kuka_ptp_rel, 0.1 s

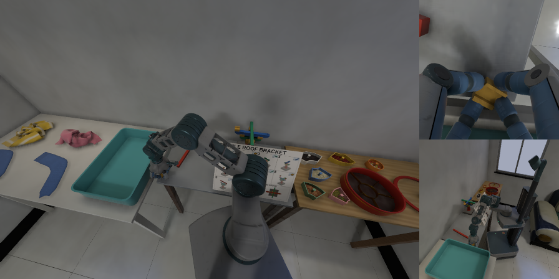R joints 22 -75 53 85 -1 38 -64, 494 311 772, 3 7 -100, -46 89 5, 25, tips 0 -21 156, 21 0 156, 0 23 157, -23 0 156. Torso joints 581. Base. Head -15 48. Camera 16 143 1552, 65 -17 -74, -26 -97 0

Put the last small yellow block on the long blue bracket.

PTP_REL {A1 0.39, A2 -0.51, A3 -2.40, A4 -0.22, A5 0.22, A6 2.81, A7 1.29}
GRIP(10.5)
